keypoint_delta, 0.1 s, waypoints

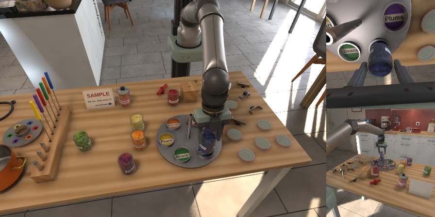R 153 563 419, 3 99 -17, 99 0 16, 58. Base. Camera 667, -1 70 71, 100 2 0

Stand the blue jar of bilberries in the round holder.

R500511499511501503488501499 B500500500
